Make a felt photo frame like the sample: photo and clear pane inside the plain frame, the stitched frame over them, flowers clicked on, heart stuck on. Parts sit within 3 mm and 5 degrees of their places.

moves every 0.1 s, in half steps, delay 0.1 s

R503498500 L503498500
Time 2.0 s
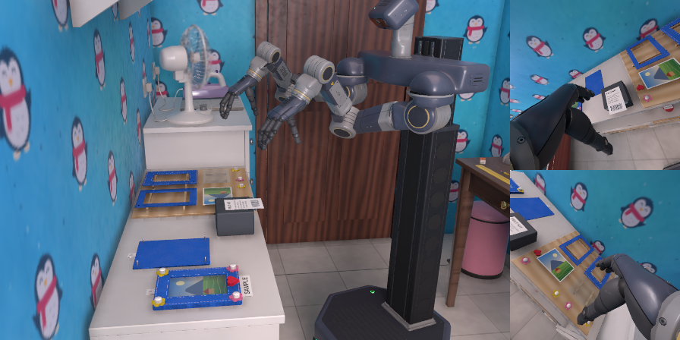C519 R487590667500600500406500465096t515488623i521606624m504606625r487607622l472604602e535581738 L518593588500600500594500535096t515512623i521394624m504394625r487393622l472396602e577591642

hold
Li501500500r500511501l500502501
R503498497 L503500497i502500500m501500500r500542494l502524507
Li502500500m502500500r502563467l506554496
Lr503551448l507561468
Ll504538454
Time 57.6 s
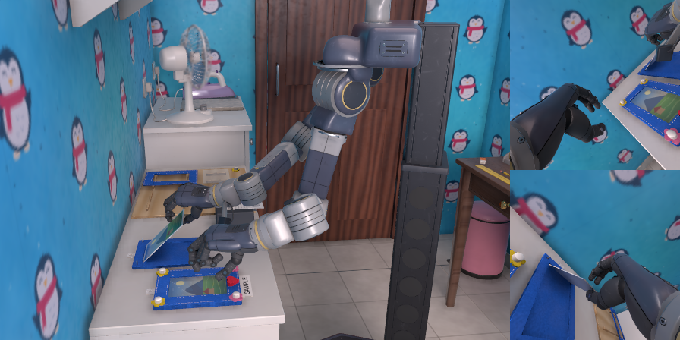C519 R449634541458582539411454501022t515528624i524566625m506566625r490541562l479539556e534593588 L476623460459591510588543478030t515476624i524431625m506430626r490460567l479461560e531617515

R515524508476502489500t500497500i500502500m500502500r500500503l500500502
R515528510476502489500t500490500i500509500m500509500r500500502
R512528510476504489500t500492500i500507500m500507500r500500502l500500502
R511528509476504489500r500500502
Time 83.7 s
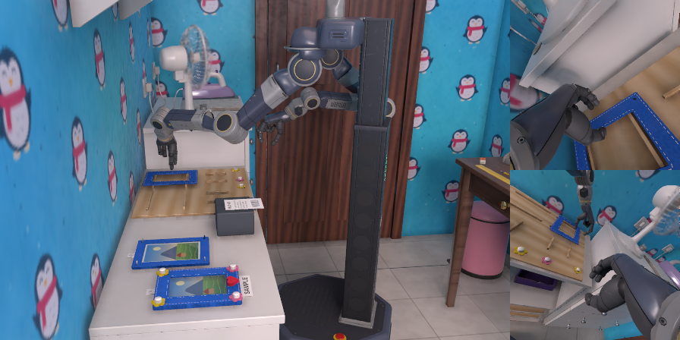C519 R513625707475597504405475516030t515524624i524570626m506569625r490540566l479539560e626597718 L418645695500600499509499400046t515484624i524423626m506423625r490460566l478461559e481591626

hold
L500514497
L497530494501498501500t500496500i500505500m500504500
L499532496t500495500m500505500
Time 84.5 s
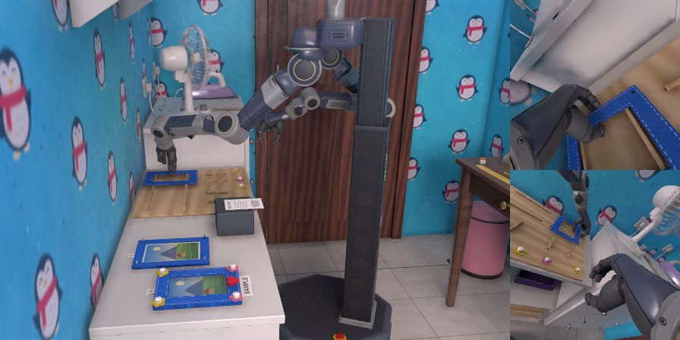C519 R513625707475597504404475516030t515524624i524570626m506569625r490540566l479539560e626597718 L418652694500600500510500401033t515478624i524430626m506430625r490460566l478461559e482592627

Lt500497500i500506500m500505500
Lt500501500i500501500m500505500
Lt500496499i500502499m500501499
Lt501490498i499504498m500502498r500500498l501500498
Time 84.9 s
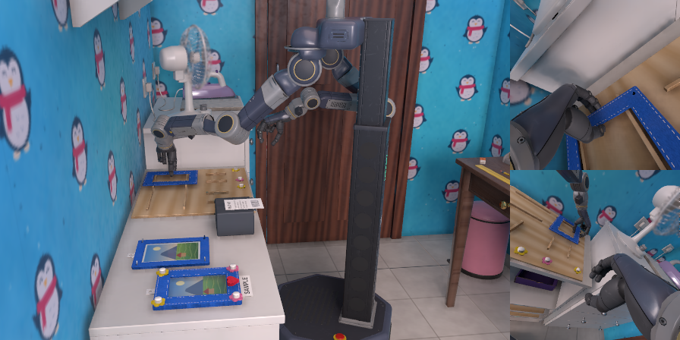C519 R513625707475597504404475516030t515524624i524570626m506569625r490540566l479539560e626597718 L418652694500600500510500401029t515478624i524434625m506434625r490460565l479461559e482592627

Lt501484497i499507498m500504498r500500497
Lm500506498l501499497
L501496499r500500497
L503484500i499508498r500500497l500500498
L506468500l500500498
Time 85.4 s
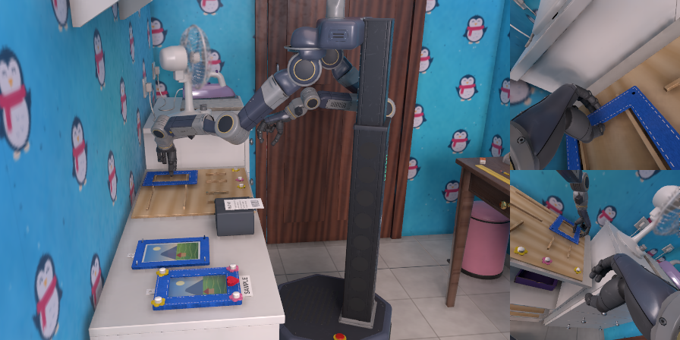C519 R513625707475597504404475516030t515524624i524570626m506569625r490540566l479539560e626597718 L418652694500600500510500401027t515476624i524434625m507434625r491460562l479460556e482592627

L517448500r500500497l500500498
L531432501
L551424504t502486497r500499497l500499498
L566424506e516516471
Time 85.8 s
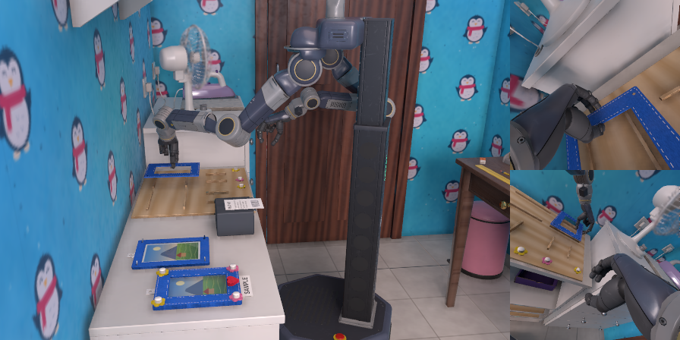C519 R513625707475597504404475516030t515524624i524570626m506569625r490540566l479539560e626597718 L422640694499600500510500401027t515476624i524434625m507434625r491460559l479460554e484595622

L576430508e518516472
L579436508r499499499l500499498
L575442509
L565450507
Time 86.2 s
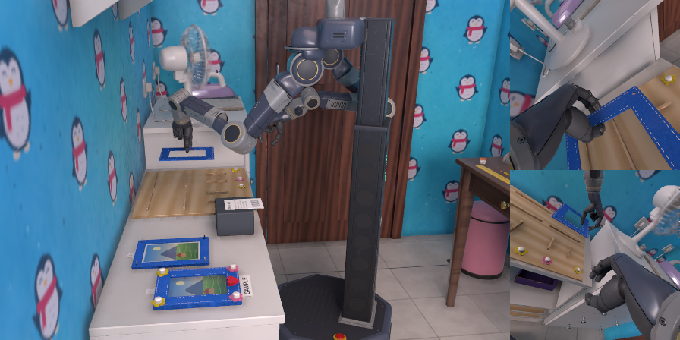C519 R513625707475597504404475516030t515524624i524570626m506569625r490540566l479539560e626597718 L438625696499600500511500401027t515476624i524434625m507434625r490459557l478459552e489599617

L549464506r500499499
L531476504
L514488500
hold
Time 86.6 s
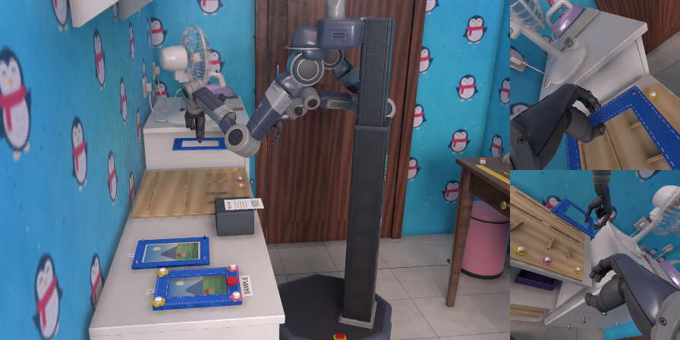C519 R513625707475597504404475516030t515524624i524570626m506569625r490540566l479539560e626597718 L447618697499600500510500401027t515476624i524434625m507434625r490458556l478458551e490600616

hold
L503500500
B500501501
B497508506
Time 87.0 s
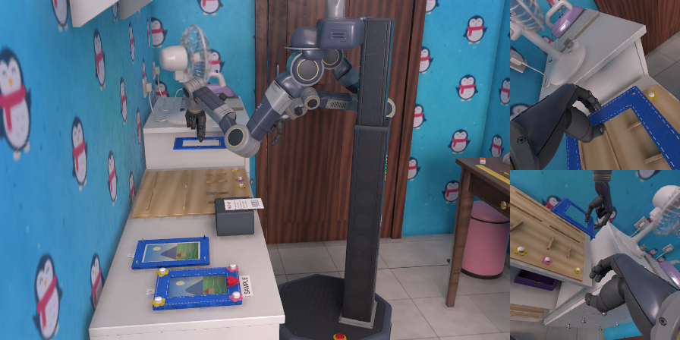C519 R513625707475597504404475516030t515524624i524570626m506569625r490540566l479539560e626597718 L448618697500600500510500401027t515476624i524434625m507434625r490458556l478458551e490600616

B492520515
L502498493501500499500 B487533525
B483544534
B480552539
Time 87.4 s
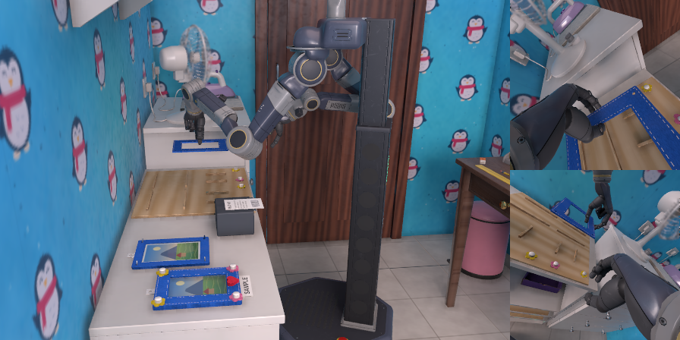C519 R511625693475597502404475510030t515524624i524570626m506569625r490540566l479539560e623597708 L447618680500600500516500401027t515476624i524434625m507434625r490458556l478458551e495600596

B478554541
L501498501 B479551539
B482545535
B486536528
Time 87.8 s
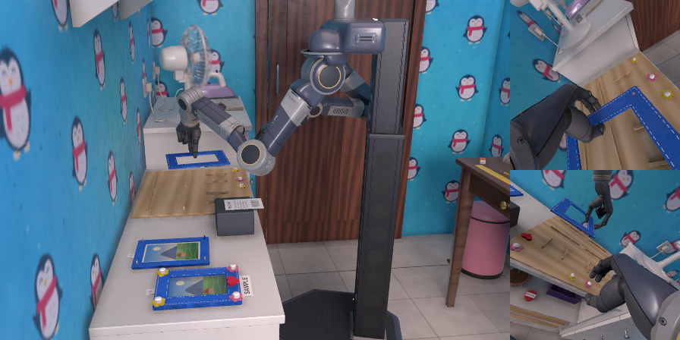C519 R510625659475597500403475499030t515524624i524570626m506569625r490540566l479539560e619597689 L448618638500600501528501404027t515476624i524434625m507434625r490458556l478458551e505600564

B491523518
B497509507
hold
hold
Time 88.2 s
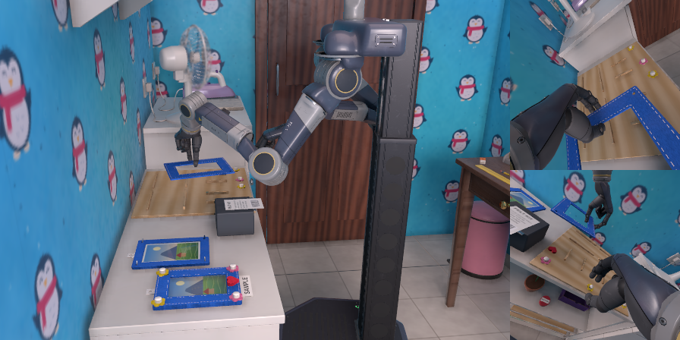C519 R511625647475597499403475494030t515524624i524570626m506569625r490540566l479539560e619597684 L450618623500600501532501405027t515476624i524434625m507434625r490458556l478458551e508600555

hold
hold
hold
hold
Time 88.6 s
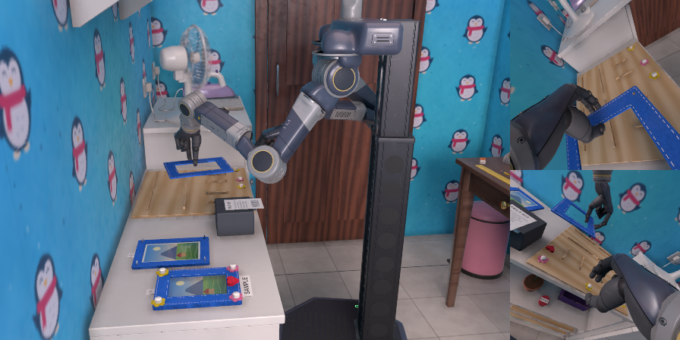C519 R511625648475597498403475494030t515524624i524570626m506569625r490540566l479539560e619597684 L449618625500600500532500405027t515476624i524434625m507434625r490458556l478458551e508600555

hold
hold
hold
L495504483
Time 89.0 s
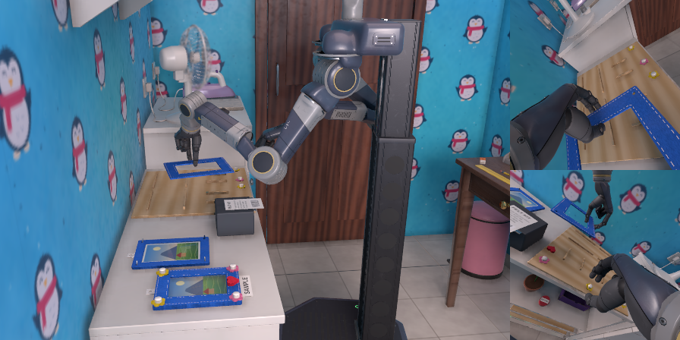C519 R511625648475597498403475494030t515524624i524570626m506569625r490540566l479539560e619597684 L449618624500600500532500405027t515476624i524434625m507434625r490458556l478458551e508600555

L486510461500502500500
L472520436500504500500
L461528415500506500500
L456532401500508500500
